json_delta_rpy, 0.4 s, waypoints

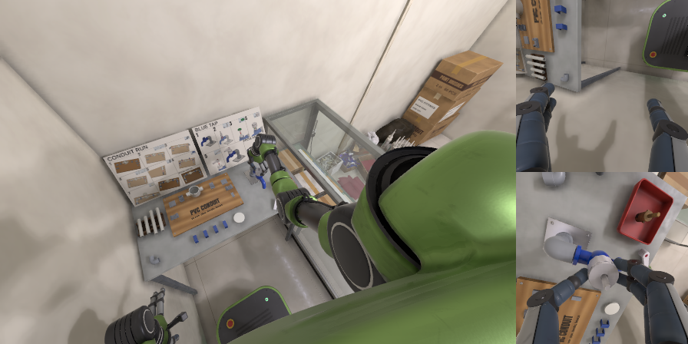R 649 -347 139, -15 -7 -99, -89 -43 17, 32, tips 0 -25 144, 12 24 146, -12 23 146. L 243 221 194, 43 0 -90, -90 0 -43, 126, tips 0 75 145, 12 -74 147, -12 -74 147. Camera 97 -37 983, 52 -29 -80, -48 -88 0

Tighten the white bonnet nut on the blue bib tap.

{"right": {"position": {"x": -0.1, "y": 0.2, "z": 0.0}, "rotation": {"roll": -0.2, "pitch": 0.0, "yaw": -0.1}, "grip": 0.33, "thumb": {"thumb_x": 0.0, "thumb_y": -4.7, "thumb_z": 0.2}, "index": {"index_x": 0.0, "index_y": 4.6, "index_z": 0.2}, "middle": {"middle_x": 0.0, "middle_y": 6.3, "middle_z": 0.2}}, "left": {"position": {"x": 0.0, "y": -0.1, "z": 0.0}}}
